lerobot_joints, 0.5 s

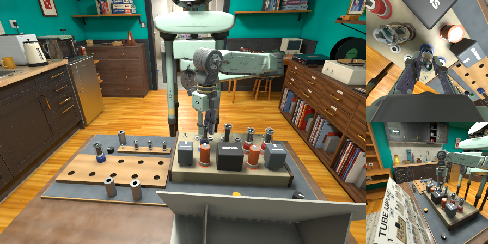R joints -69 103 70 122 69 99 81, 604 36 151, 1 1 -100, 67 -74 0, 27. Torso joints 616. Base. Camera 1203 -13 514, -88 -4 -48, -4 100 -2
{"j1.pos": -69.0, "j2.pos": 102.9, "j3.pos": 70.3, "j4.pos": 121.9, "j5.pos": 68.9, "j6.pos": 99.3, "j7.pos": 81.2, "grip.pos": 22, "t1.pos": 616.2, "forward.pos": 0.0, "left.pos": 0.0, "turn_left.pos": 0.0}

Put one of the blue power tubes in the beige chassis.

{"j1.pos": -69.0, "j2.pos": 101.8, "j3.pos": 72.2, "j4.pos": 122.9, "j5.pos": 70.7, "j6.pos": 98.1, "j7.pos": 80.9, "grip.pos": 0, "t1.pos": 616.0, "forward.pos": -0.1, "left.pos": 0.1, "turn_left.pos": 0.0}
